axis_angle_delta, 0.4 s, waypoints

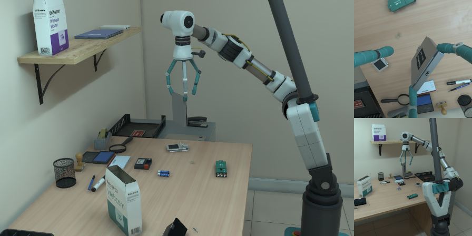R 576 97 340, -1 -2 -100, 68 74 -2, 85, tips 0 -43 199, 45 26 200, -45 26 200. Base. Camera 176 1705 825, 25 -91 -33, -97 -25 -3

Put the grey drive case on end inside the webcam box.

position: 0.0 -0.3 0.1; rotation: 0.97 -0.25 0.00 0.2; gripper: 7.1; thumb: 0.0 0.0 0.0; index: -4.9 -1.0 -1.1; middle: 5.0 -1.0 -1.1
base: 0.3 1.5 0.0
